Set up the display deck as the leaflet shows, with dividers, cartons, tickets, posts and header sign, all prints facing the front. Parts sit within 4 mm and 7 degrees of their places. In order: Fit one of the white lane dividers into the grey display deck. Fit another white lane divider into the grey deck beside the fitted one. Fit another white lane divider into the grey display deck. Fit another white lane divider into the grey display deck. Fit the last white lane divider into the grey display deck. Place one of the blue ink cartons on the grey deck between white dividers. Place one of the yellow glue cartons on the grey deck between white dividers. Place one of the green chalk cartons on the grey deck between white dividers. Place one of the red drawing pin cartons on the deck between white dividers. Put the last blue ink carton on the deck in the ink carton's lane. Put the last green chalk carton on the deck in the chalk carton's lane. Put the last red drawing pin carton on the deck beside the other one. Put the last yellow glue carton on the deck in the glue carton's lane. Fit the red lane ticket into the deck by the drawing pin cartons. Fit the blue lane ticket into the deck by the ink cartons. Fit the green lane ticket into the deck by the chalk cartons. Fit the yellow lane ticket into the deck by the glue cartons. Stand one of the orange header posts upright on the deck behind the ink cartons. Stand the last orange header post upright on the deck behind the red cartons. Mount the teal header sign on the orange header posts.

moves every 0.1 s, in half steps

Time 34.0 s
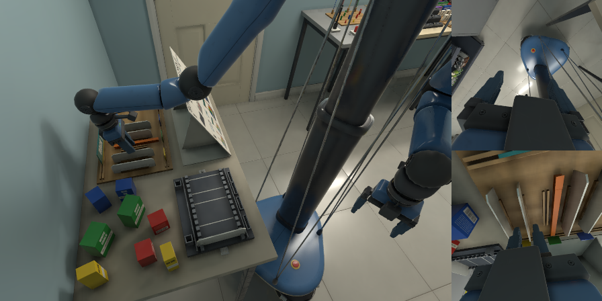C549 R422672395527596508472500596026e485603399 L608654321500600500423500564094e653593387

R500500500
hold
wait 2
R500518500
R502536499
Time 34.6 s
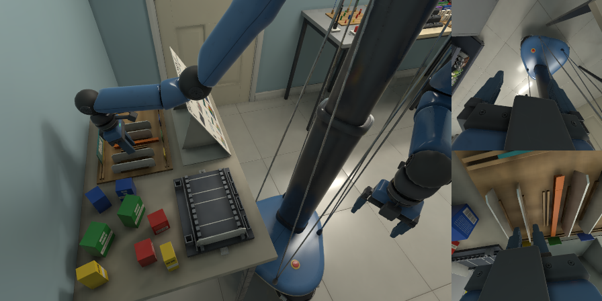C549 R422674395527596508472500596026e485602399 L609654321500600500423500564094e653593387

R502538499
R500528500500502500474
R500516500
hold
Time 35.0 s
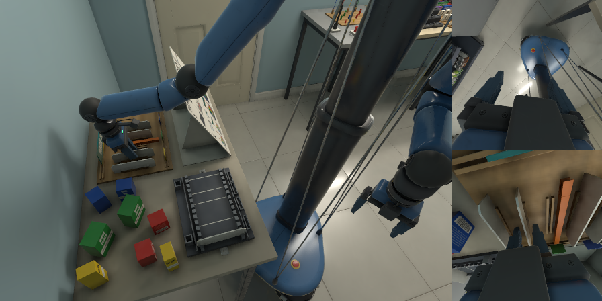C549 R422680395527596507473500596026e483601399 L608654321500600500423500564094e653593387

R500500500
hold
hold
hold
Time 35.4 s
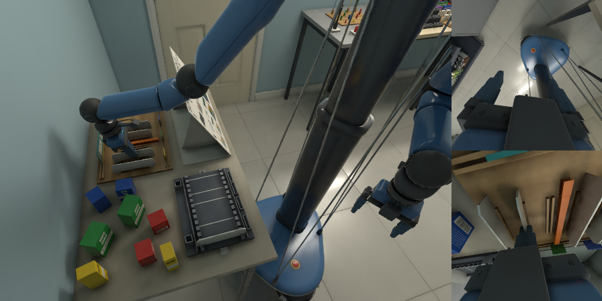C549 R422680395527596507473500596002e483601399 L609654321500600500423500564094e653593387

hold
hold
R500482500
R501462497500496500500
R498442487497480502500
